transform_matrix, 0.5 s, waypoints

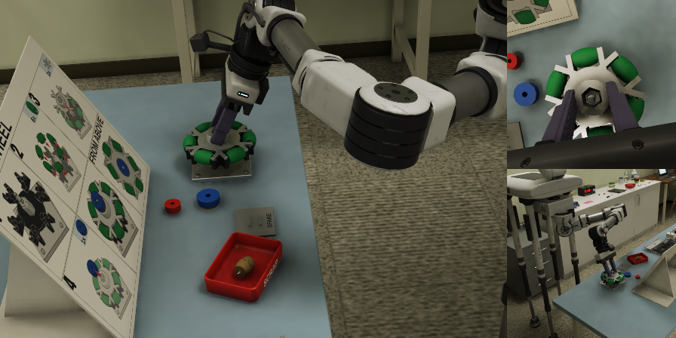R 701 -83 69, 44 0 -90, 0 -100 0, 35. Base. Camera 644 1114 810, 0 -82 -57, -100 4 -6
matrix: 0.900 0.003 0.437 0.701 0.003 -1.000 0.002 -0.083 0.437 -0.001 -0.900 0.069; gripper: 0.035
base: 0.000 0.000 0.000

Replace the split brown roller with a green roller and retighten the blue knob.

matrix: 0.899 -0.005 0.437 0.701 -0.006 -1.000 -0.001 -0.083 0.437 -0.002 -0.899 0.068; gripper: 0.048
